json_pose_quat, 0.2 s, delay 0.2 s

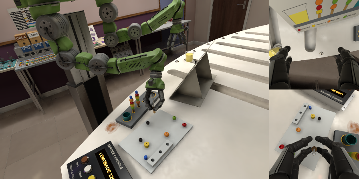R 550 -97 101, 15 -53 -84, -97 -26 -1, 7, tips 19 -12 147, 18 11 146, -18 12 147, -18 -12 147. L 447 442 241, 0 0 -100, -28 -96 0, 126, tips 18 74 147, 18 -74 147, -18 -74 147, -18 74 147. Base. Camera 881 -604 595, -55 65 -52, 80 58 -14
{"right": {"position": [0.550, -0.097, 0.101], "rotation": [0.173, 0.759, -0.585, 0.229], "gripper": 0.007, "thumb": [0.019, -0.012, 0.147], "index": [0.018, 0.011, 0.146], "middle": [-0.018, 0.012, 0.147], "ring": [-0.018, -0.012, 0.147]}, "left": {"position": [0.447, 0.442, 0.241], "rotation": [0.001, -0.990, 0.141, 0.000], "gripper": 0.126, "thumb": [0.018, 0.074, 0.147], "index": [0.018, -0.074, 0.147], "middle": [-0.018, -0.074, 0.147], "ring": [-0.018, 0.074, 0.147]}, "base": [0.000, 0.000, 0.000]}

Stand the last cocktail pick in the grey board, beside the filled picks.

{"right": {"position": [0.498, -0.010, 0.098], "rotation": [0.177, 0.743, -0.606, 0.222], "thumb": [0.019, -0.011, 0.146], "middle": [-0.018, 0.009, 0.145], "ring": [-0.018, -0.010, 0.146]}}
